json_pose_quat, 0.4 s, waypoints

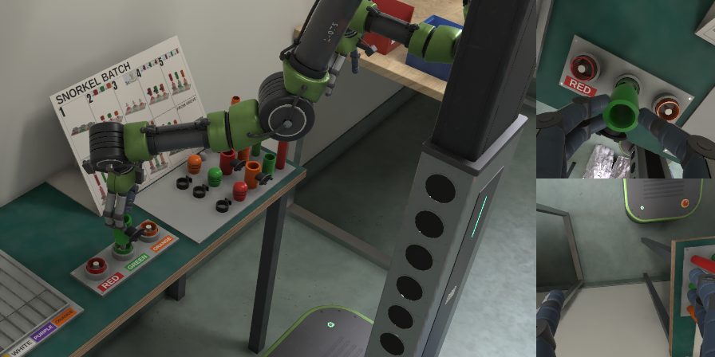R 334 -260 972, 0 0 -100, 0 100 0, 126, tips 0 -75 146, 12 74 147, -12 74 147. L 432 430 874, -2 5 -100, 37 -93 -5, 26, tips 0 19 144, 12 -24 146, -12 -25 146. Base. Camera -468 1309 1984, 42 -67 -62, -80 -60 10
{"right": {"position": [0.334, -0.260, 0.972], "rotation": [0.001, 0.000, -1.000, -0.002], "gripper": 0.126, "thumb": [0.000, -0.075, 0.146], "index": [0.012, 0.074, 0.147], "middle": [-0.012, 0.074, 0.147]}, "left": {"position": [0.432, 0.430, 0.874], "rotation": [0.027, -0.982, -0.187, 0.006], "gripper": 0.026, "thumb": [0.000, 0.019, 0.144], "index": [0.012, -0.024, 0.146], "middle": [-0.012, -0.025, 0.146]}, "base": [0.000, 0.000, 0.000]}

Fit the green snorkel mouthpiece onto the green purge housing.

{"right": {"position": [0.334, -0.259, 0.972]}, "left": {"position": [0.432, 0.427, 0.865], "rotation": [0.033, -0.986, -0.162, 0.014], "gripper": 0.012, "thumb": [0.000, -0.017, 0.122], "index": [0.012, 0.010, 0.130], "middle": [-0.012, 0.010, 0.130]}}
